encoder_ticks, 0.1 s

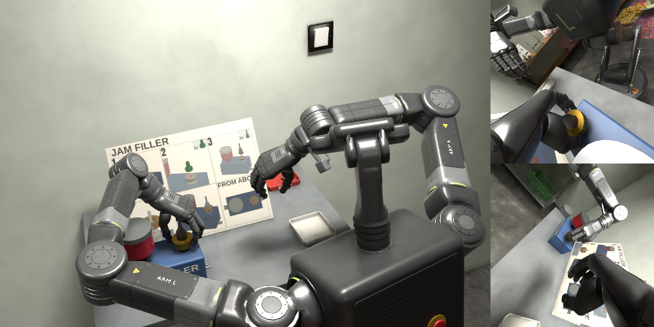R joints 130 34 -91 115 97 -59 8, 441 -8 194, 28 -9 -96, 28 96 0, 32, tips 15 23 124, 21 71 126, 4 71 125, -13 71 122, -28 73 109. L joints 112 48 -94 79 134 -95 -87, 495 230 111, 1 0 -100, 53 85 0, 45, tips 14 -16 125, 24 -77 126, 6 -77 126, -10 -43 56, -22 -42 51. Torso joints 172. Base. Camera -510 521 955, 77 -37 -53, -47 -88 -7
3522,2439,1011,3362,3149,1376,2135,32,15,23,124,21,71,126,4,71,125,-13,71,122,-28,73,109,3328,2588,981,2945,3573,965,1057,45,14,-16,125,24,-77,126,6,-77,126,-10,-43,56,-22,-42,51,172,0,0,2048

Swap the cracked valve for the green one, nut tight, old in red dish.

3523,2439,1012,3363,3150,1375,2136,33,15,23,124,21,71,126,4,71,125,-13,72,122,-27,72,109,3317,2533,992,2885,3567,857,926,30,15,-26,123,23,-70,125,6,-69,124,-10,-43,56,-22,-42,51,171,0,0,2048
